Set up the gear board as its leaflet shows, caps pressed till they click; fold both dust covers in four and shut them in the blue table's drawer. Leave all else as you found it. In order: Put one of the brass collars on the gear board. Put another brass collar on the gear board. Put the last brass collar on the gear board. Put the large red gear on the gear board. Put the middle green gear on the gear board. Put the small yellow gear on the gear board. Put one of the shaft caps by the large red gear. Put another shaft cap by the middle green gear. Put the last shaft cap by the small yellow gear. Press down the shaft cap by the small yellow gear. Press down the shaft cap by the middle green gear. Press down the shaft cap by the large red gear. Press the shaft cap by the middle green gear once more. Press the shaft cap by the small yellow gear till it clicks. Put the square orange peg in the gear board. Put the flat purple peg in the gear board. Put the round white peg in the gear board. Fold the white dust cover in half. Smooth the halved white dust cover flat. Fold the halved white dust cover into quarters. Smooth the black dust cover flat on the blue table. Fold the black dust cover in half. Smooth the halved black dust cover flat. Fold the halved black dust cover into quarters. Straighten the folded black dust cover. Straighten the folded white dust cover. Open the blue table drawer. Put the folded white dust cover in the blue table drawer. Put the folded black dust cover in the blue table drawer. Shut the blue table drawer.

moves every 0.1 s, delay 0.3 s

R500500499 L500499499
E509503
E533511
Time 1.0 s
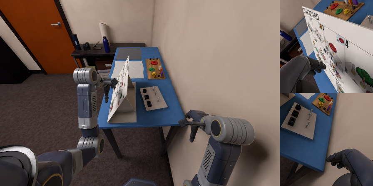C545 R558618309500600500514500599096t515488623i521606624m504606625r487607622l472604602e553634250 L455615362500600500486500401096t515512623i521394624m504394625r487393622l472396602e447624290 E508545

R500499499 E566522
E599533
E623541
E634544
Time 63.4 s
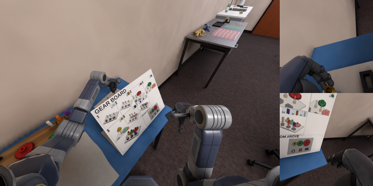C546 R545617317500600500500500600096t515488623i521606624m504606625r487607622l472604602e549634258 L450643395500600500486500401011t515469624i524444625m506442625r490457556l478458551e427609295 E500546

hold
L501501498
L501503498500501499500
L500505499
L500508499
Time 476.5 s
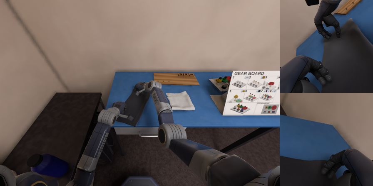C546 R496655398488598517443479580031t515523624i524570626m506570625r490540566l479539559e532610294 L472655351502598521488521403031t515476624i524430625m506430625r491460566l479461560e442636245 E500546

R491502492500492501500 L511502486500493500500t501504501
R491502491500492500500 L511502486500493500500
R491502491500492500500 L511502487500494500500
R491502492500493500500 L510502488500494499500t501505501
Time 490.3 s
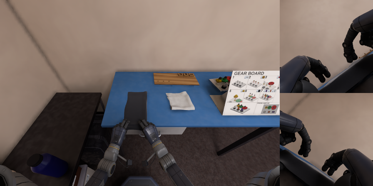C546 R503659330460552575475415546041t515518624i524575625m506574625r490540566l479539559e565631216 L479660330524551583487586451044t515483624i523422626m506425625r491460566l479461560e435628209 E500546

R501498497503500502500t500504500i500495500m500495500 L500498497t500496500i500506500m500505500
R501499497503500502500t500504500i500495500m500495500 L500498498502500499500t500496500i500506500m500505500
R501500498502500501500t500504500i500495500m500495500 L499498498502500499500t500496500i500506500m500505500
R501500498502500501500t500504500i500495500m500495500 L499499497502500500500t500496500i500506500m500505500
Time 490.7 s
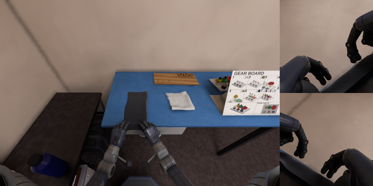C546 R503659329459548578477412542030t515523624i524569625m506568625r490540566l479539559e565631216 L478659329524547585487588454033t515478624i523429626m506432625r491460566l479461560e435628209 E500546

Rt500504500i500495500m500495500 L499500497502500500500t500496500i500506500m500505500
R500500498t500505500i500495500m500495500 L500500498t500495500i500506500m500505500
R500500498501500500500t499505500i500495500m500495500 L500500499t500495500i500506500m500505500
R501500498t499505500i500495500m500495500 L500499498t500495500i500506500m500505500
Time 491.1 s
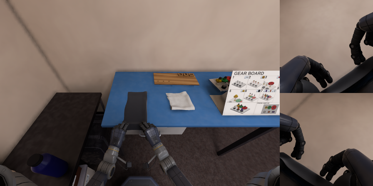C546 R504658328458544579479410539019t516527624i524562625m506562625r490540566l479539559e565631216 L478658328524545586488589457021t515474624i523437626m506438625r491460566l479461560e435628209 E500546

R501499498t500505500i500494500m500495500 Lt500495500i500507500m500505500
Rt500505500i500494500m500495500 L500500498t500495500i500507500m500505500
Rt500505500i499494500m500495500 Lt500495500i500507499m500506500
Rt500505500i499494499m500494500 Lt500494500i500507498m500506499
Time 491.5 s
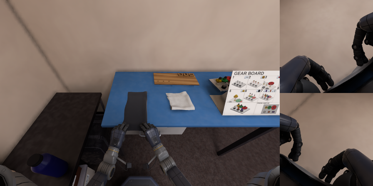C546 R504659328458544580479410538007t515533624i524556626m506555625r490540566l479539559e565631215 L478658328524544586488590457008t515468624i524444626m506444626r491460566l479461560e435628209 E500546

Rt500507499i499494498m500493499 Lt500493500i499504499m500507499
Rt500505499i499496499m500496498 Lt500492499m500503498
Rt501512497i498494498m499493496r500501499 Lt500492497i498506498m499506497
Rt501517494i497491497m498491495r500500497l500500497 Lt501486495i498509496m499510495r500499498l500500498
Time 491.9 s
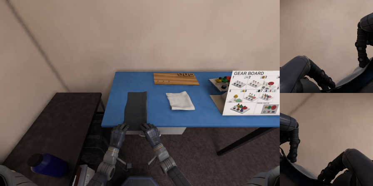C546 R504658328458543580479410538002t515535626i524551626m507552627r490540566l479539559e565631215 L478658328524544587488590458002t515465625i525449626m507447627r491460566l479461560e435628209 E500546

R500501500t501520493i497490496m498489494l501500497 Lt501482493i497511495m499512494r500500497
Rr500500497 Li496511496l501500497
Rr500500497l501501498 Lt501482494r500500497
Rr500500497l500500498 Lm497511495r500500497l501499497
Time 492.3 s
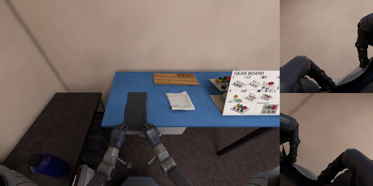C546 R504658327458543580479410538001t515536625i524550626m506552627r490540564l479539558e565631215 L478658328525543587488590458000t515463625i526450626m507448627r491459565l479461559e435628209 E500546

Rr500500497l500500498
Rr500500497l500500498 Lr499500497l500500498
Rl500501498 Ll500500498
R500501500499500500500r500501498l500501498 L499502501r500499497l500500498
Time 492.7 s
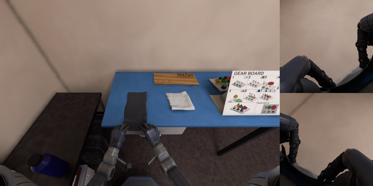C546 R504658328458543580479410538000t515536625i524550626m505552627r490540561l479540555e565631216 L478658327525544587488590458000t515463625i525451625m508448627r491460561l479460555e435628209 E500546

R500498501498500500500 L499499502498500500500l500499498
R500495503497501500500r499501498l500501499 L499495504496500500500r500499498
R501488506494503500500r499501499l500501499 L500488507494499500500r499499499l500499499
R501483509492503500500 L500482510492499500500l500499499
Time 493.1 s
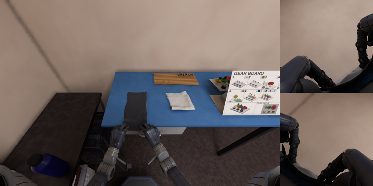C546 R504658328457544579480410539000t515536625i524550626m505552627r491540558l479541552e565631215 L478658328525544586488590458000t515463625i525451625m507448627r490459558l479460553e435628209 E500546

R501479512491503500500r500502499 L500478512491500500500t501483495i497508497m499509496r500499499
R501479514490503501500 L500478516490500500500t501481494i497508497m499508496r500498499
R500480514490503501500t502517494m500491495 L500481515490500500500t501483494i497507497
R500481514490502501500t502516495i498492497m500491496 L500481514490500500500t501484495m498507496
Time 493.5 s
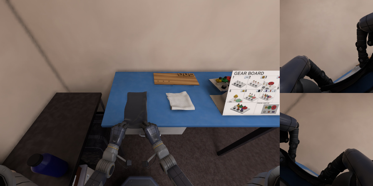C546 R504653331460551576481414548000t515537625i524550626m505551627r490541557l478542551e564630214 L478652331524552582489585449000t515464626i525452625m507451626r490458557l478459551e435627208 E500546

R501481514490502501500t501514495i498493497m500492496 L500481514490500500500t500485495i497506497
R501482514490502501500t501511497i498494498m500494497 L501482514490500500500t500489497i498505498m499505497
R501483515490501500500r500500501l500500501 L501483515490500500500r500501501l500500501
R501484516490501500500 L500484516489500500500t500488496m500506497
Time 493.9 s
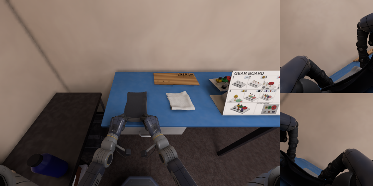C546 R504645336462562568484423561000t515537625i525550626m506552627r490543556l478542551e561632217 L478644337525565572489576436000t516464626i525451625m506451626r490457556l478458551e439629211 E500546

R501485516490501501500 L500485516489500500500t500489497
R501486517490501501500r500500501l501499501 L500486516490500501500r500500501
R501485517489500500500 L500486517490500501500
R501485517489500500500 L500485518490500500500l501501501
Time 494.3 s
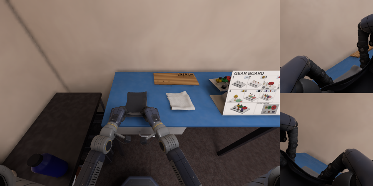C546 R504638343463572559486433573000t515536625i525550626m506552627r490543557l478542552e557634226 L478638344525575561489565424000t516464625i525451625m507450626r490458557l478458552e444634221 E500546

R501486518490499501500t501513496m500493496 L500486518489500500500
R502487519490499501500t501511497m500494497 L500487518489500500500
R502487519490499501500 L500488518490500500500
R501489518490498501500t501512497m499493497 L500489519490500500500
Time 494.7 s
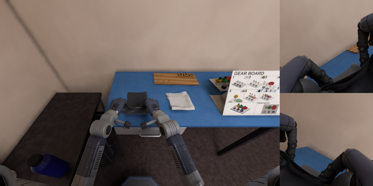C546 R505632351462580546487446583000t515536625i525550626m506552627r490543558l479541553e553636240 L479632351525584548489552415000t516464626i525451625m507450626r490458558l478459552e447636238 E500546

R501492518490498501500t500511497m499494497 L500492518490500500500
R501494518490499501500 L500495518490500500500t500488496
R501498518489499500500t501512496m499493496 L500499518490500500500
R501502517489498500500 L500502517490500500500
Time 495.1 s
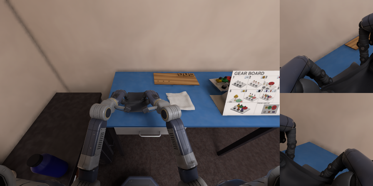C546 R505628359460586532485459590000t515536626i525550626m507552627r490543558l479541553e549634256 L479628359525591534489538408000t516464626i525451625m507451626r490458558l479459553e449634256 E500546

R501506517490498501500t501514496i498493498m499492496r500500499l500501499e493489526 L500507516489500500500l500499500
R501510517490499501500t501515495 L500510516489500500500
R501512517490499500500t501517495i497492497m499491496r500500498 L500512517490500500500t500486496i497507498r500500499l500499499
R502513517490499500500t501518494i497491497m498490495l500500499 L501513517490500500500t500485495i497507497m498507496r500499499
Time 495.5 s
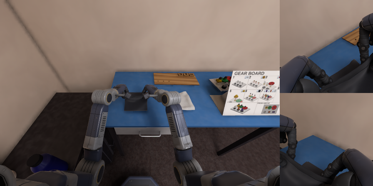C546 R505628366458589517483474595000t515536625i525550626m507551627r490543558l479541553e546630270 L479628366525595519489523403000t516464625i525451625m507451626r490458558l479459553e451630270 E500546

R502514517490499500500t501519493i496490496 L500514517490500500500t500486496m499506497
R501514517490499500500 L500514517490500501500t501484495m499507497r500499499l500500499
R501514517490499500500r499501500 L499514517491500501500t501483494i497506497m499508496
R502514518490499500500t502520493 L499514518491500500500t501481494i497507498
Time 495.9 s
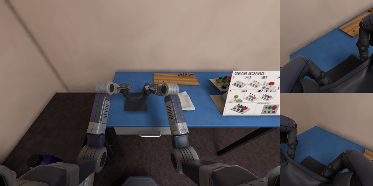C546 R505634373457590501481490598000t515536625i525549625m507551627r490542556l478542551e545625280 L479634374525597503488506401000t515464626i524452625m506451626r490457557l478458552e452624280 E500546

R502514518491499500500 L499514517491500500500t501480493i497508497m499508495
R502513516492500500500 L499513516492500500500
R502510511494500499500 L499510511494500500500
R501505506496500499500 L499505506496499500500
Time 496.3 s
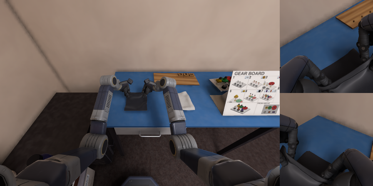C546 R505641381457589486479505598000t515536625i524549625m506551627r490543556l478542551e544616290 L479641381525596488488491401000t515464625i524451625m506451626r490457556l478458551e452616290 E500546

R501502502 L499502502
hold
hold
hold
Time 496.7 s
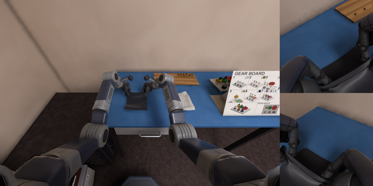C546 R505645385458588478479514597000t515536625i524549625m506551627r489543556l478542551e544611295 L479645385526594479489482402000t516463625i524451625m507451626r490457556l478458551e453612295 E500546

R501500500 L499500500
R501502502 L499502502501501501500
R501503505 L499503505
R502504508 L500505508
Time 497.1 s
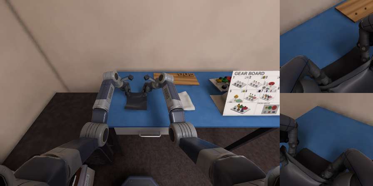C546 R505645385458588478479514597000t515536625i524549625m506551627r489543556l478542551e544611295 L479645385526594480489482402000t516463625i524451625m507451626r490457556l478458551e453612295 E500546

R502505510 L500506509501500501500
R502506511 L500506510
R502505511 L500507511
R502505511 L499507511
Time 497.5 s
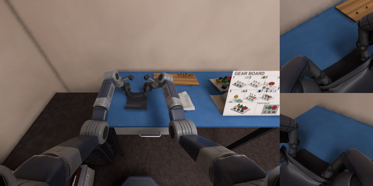C546 R506647389458588478479514597000t515536625i524549625m506551627r489543556l478542551e544608298 L479647389525595480488482402000t516463625i524451625m507451626r490457556l478458551e453609297 E500546

R502505510 L499506510
R502504509 L499505508
R502502506 L499503506
R502500503 L499502503
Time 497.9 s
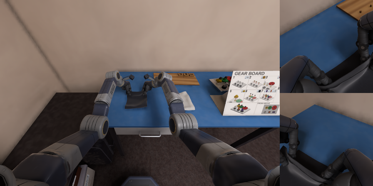C546 R506650394458588478479515597000t515536625i524549625m506551627r489543556l478542551e544601303 L480651394524595480488482402000t516463625i524451625m507451626r490457556l478458551e453604301 E500546

hold
hold
hold
hold
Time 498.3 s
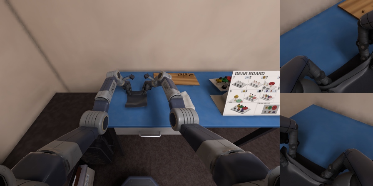C546 R506651396457588478479514597000t515536625i524549625m506551627r489543556l478542551e544598305 L480652396525595480488483402000t516463625i524451625m507451626r490457556l478458551e453601303 E500546

Rt502517494i498494497m500493495l500500501 L499500499t501483494i498506497m498506496r500501500l500500501
R502500499502500500500t501506498i500505501m501503498r500500503l501498502 L499500500t500495497i500493501m499495499r500501502
R502499500t501493499i501516501m500515499r501496506l500499504 L499499500502500501500t500508499i500484501m500484500r500501505l501501504
R502499501503500499500t500488499i501521501m500518499r501496506l501499505 L498499501503500500500t500513499i500484500m500481500r500502505l501502505
R500498501504500499500t500486500i500517499m500515500r500499506 L499500502503500500500t499514500i500483498m500485500r500501504
R499499501504500500500t500493500i499508499m500506500l500500502 L500500503504500500500t499507500i500490499
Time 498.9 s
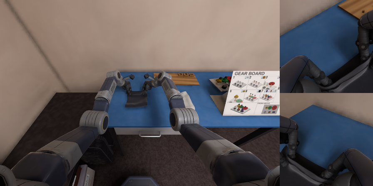C546 R506651396457588479479513597001t515536625i524552626m507554626r490543558l478540553e544598305 L480652396524595480488483402000t515463625i524448626m506447625r490458558l478458552e453601303 E500546

R500498503504500500500r500500502l500500502 L501499504505500500500t500502500m500498500r500500502l500500502
R501498504505500500500r500500501 L501498505505500500500r500500502
R500497506506500500500r500500501 L501497506506500499500r500500502l500500502
R500497507506500500500l500500501 L500498507506500499500r500500502
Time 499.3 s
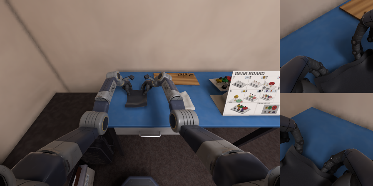C546 R506651398458589483479508597031t515524624i524570626m506570625r490540565l478540557e544599304 L479652398524596486488488401032t515476624i524430625m506430625r490459563l478460557e453602302 E500546

R499497507506500500500 L500498507506500500500
R499497506506500500500 L500497507506500500500r500501501
R499497505505500500500l501499501 L501498506505500500500l501501501
R500497505504500500500 L501498504504500500500
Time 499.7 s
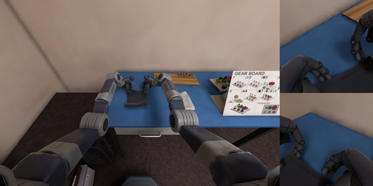C546 R506650403458590492479499598031t515524624i523570626m506570625r490540566l478540559e544599304 L479652403525597495488497401032t515477624i524430625m506430625r490459565l478460559e453603302 E500546

R500497504503500500500 L501497503503500500500
R500497502503501500500 L500498503502500500500
R500498500 L500498501502500500500
R500499499501500500500 L500498500
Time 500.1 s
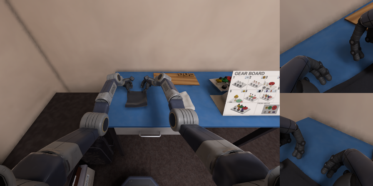C546 R506649406458591497479494598031t515524624i523570626m506570625r490540566l479539560e544597305 L480651406525597500488503401032t515477624i524430625m506430625r490460566l479461560e454603302 E500546

R500498499
hold
hold
hold
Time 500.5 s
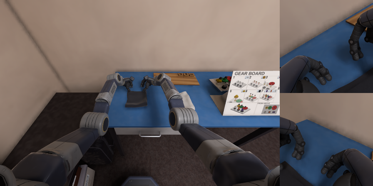C546 R506649407458591499479491597031t515524624i523570626m506570625r490540566l479539560e543597305 L480651407525597502488505401032t515477624i524430625m506430625r490460566l479461560e454602302 E500546

hold
hold
R500498496 L500498497
hold
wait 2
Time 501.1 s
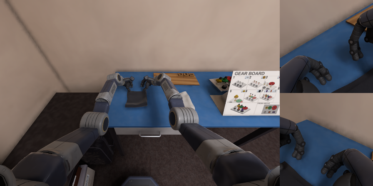C546 R506649407458591499479491597031t515524624i523570626m506570625r490540566l479539560e543598305 L480651407525597502488505401032t515477624i524430625m506430625r490460566l479461560e454602302 E500546

R503494497500500499500 L500498498500500501500
R506489496501500498500 L500497497
R511482493501499496500 L501496496500501501500
R516479491500499495500 L501494494500502501500
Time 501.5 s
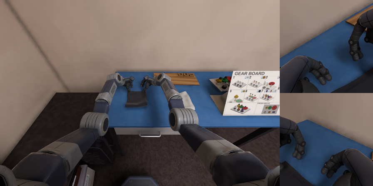C546 R506648406459591499479492597031t515524624i523570626m506570625r490540566l479539560e543598304 L480651407524597502488505401032t515477624i524430625m506430625r490460566l479461560e454603302 E500546

R523482489500499494500 L501492493501502502500
R528489487500499493500 L501492492501502503500
R531492487501499493500 L502493490500503503500
R531494487501498494500 L503496489500503503500
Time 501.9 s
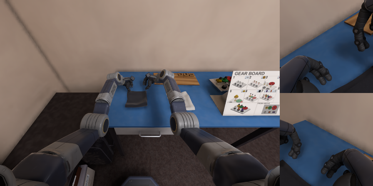C546 R513641404465594500478492597031t515524624i523570626m506570625r490540566l479539560e546604301 L480648405522597502486505401032t515477624i524430625m506430625r490460566l479461560e454604301 E500546

R532496487500499495500 L504498488500503504500
R532497487500499495500 L505499487500504504500
R531497487500499494500 L506500486500504504500
R531498486500499494500 L507500486501504504500
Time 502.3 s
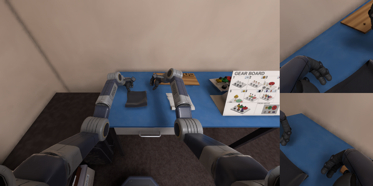C546 R528638398474597500476493597031t515524624i523570626m506570625r490540566l479539560e551609298 L481647401517599502481505402032t515477624i524430625m506430625r490460566l479461560e454608298 E500546

R531499486500499494500 L507500486501504504500
R531501486500499494500 L507501486500503504500
R530503486500499494500 L507501486500503504500
R530505485501499494500 L506502487500504504500
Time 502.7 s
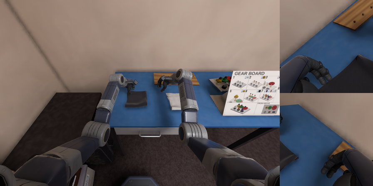C546 R542638393483599501474495596031t515524624i523570626m506570625r490540566l479539560e556613294 L484647395511599502475505403032t515477624i524430625m506430625r490460566l479461560e454612295 E500546

R529507485501499493500 L505503488500504504500
R529508486500499493500 L504505489500503504500
R528511486500499495500 L503507491500503503500
R527515487500499496500 L501508493500502502500
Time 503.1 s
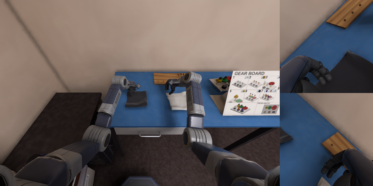C546 R556640387492600502472496596031t515524624i523570626m506570625r490540566l479539560e560617290 L486648390505600501470503405032t515477624i524430625m506430625r490460566l479461560e455615292 E500546

R523519489500499497500 L500508495500502502500
R517520492 L500505496
R510517495 L500503497
R505513496 L500502498501500500500
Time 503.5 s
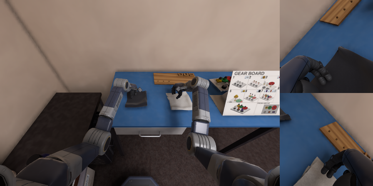C546 R568647382499600502470498595031t515524624i523570626m506570625r490540566l479539560e563620285 L487652387501600501466502406032t515477624i524430625m506430625r490460566l479461560e455617290 E500546

R501509498 L499505498
R500507499 L499507498
R499506499 L499506499
R499505499 L499504500
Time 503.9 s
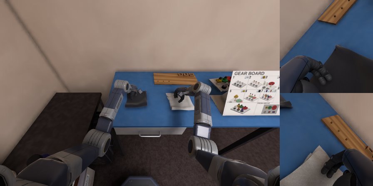C546 R571654381499600502470498595031t515524624i523570626m506570625r490540566l479539560e564621283 L487654387500600502466502406032t515477624i524430625m506430625r490460566l479461560e455618288 E500546

R499503499 L500503499
R499502499 L499503499
Ri501500500 L499503499
hold
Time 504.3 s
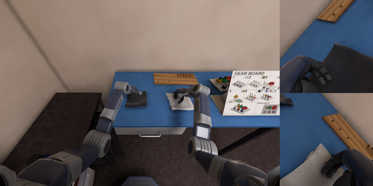C546 R571656381499600502470498595031t515524624i523570626m506570625r490540566l479539560e564622283 L487656387500600502466502406032t515477624i524430625m506430625r490460566l479461560e455618289 E500546

hold
R497502497 L499503497t500499500
R494502495 L499503494
R489502492 L499503489
R485502490 L499503485t501501501i500501500
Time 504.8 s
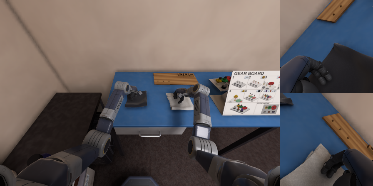C546 R571656381499600502470498595031t515524624i524570626m506570625r490540566l479539560e563622283 L487656387500600502466502406032t515476624i524430625m506430625r490460566l479461560e455618289 E500546

R483502487 L499503482499501500500
R483502486 L499503480t501503501
R482502486i500500499 L499503480t501504501
R482502486t501499500 L499503481t501504501
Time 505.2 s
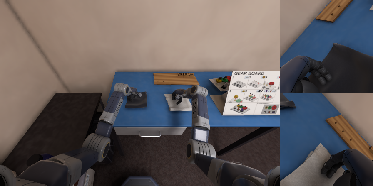C546 R566656378499600502470498595030t514524624i524570626m506570625r490540566l479539560e561625279 L487656382500600502465502406028t514473624i524430625m506430625r490460566l479461560e454621284 E500546

R483502486 L499503481t501505501
R483502486 L499503480
R484502485t502498501i500500501 L499503480
R484502484 L499503480t502505500
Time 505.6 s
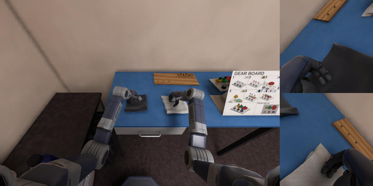C546 R559656372499600502470498596030t514524624i524570625m506570625r490540566l479539560e559628274 L487656375500600502465502406029t514474624i524430625m506430625r490460566l479461560e453626278 E500546

R484502484 L499503480
R485502484 L499503480500501500500t502505500
R485503484 L499503480
R485503484 L499503480t501504501
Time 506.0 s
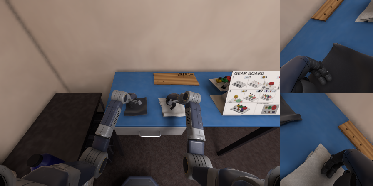C546 R552655367499600502470497595031t515524625i524570626m506570625r490540566l479539560e556631269 L487656367500600502465502406031t515476624i524430625m506430625r490460566l479461560e452629272 E500546

R485503483 L500503480t500503501
R486503482 L500503481t500496500i499502500m500502500r500500499l500499499
R486503482i499500500 L499503481499501500500t500492499i499504500m500505499r500500497l500500497
R487503482 L499503480l501500497
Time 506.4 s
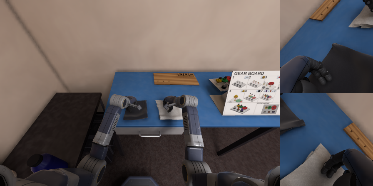C546 R546656360499600502470498595031t515524625i524570626m506570625r490540566l479539560e555633263 L486656359500600503465503407031t516476624i524430625m506430625r490460566l479461560e451632266 E500546

R487503482 L499503480t500498500i500503500r500500497l501500497
R487503482m500500501 L500503481t500501500r500500497
R488503482 L500503482t500502501l500499498
R490503483t501498500i501500500 L500503483t500503501m500501501r499499499
